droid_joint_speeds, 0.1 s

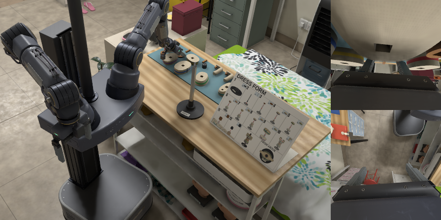R joints 19 -6 2 93 -19 87 -18, 322 -398 433, 0 0 -100, 0 100 0, 110. L joints 101 50 -1 86 132 27 -149, -2 788 25, 15 68 -72, -98 22 0, 59. Torso joints 583. Base. Camera 980 -887 1320, -40 62 -68, 83 56 3

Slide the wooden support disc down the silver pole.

[0.00, 0.00, 0.00, 0.00, 0.00, 0.00, 0.00, 0.00, 0.02, -0.09, 0.00, 0.07, -0.05, 0.00, 0.04, 0.52, 0.000, 0.000, 0.000, 0.00]
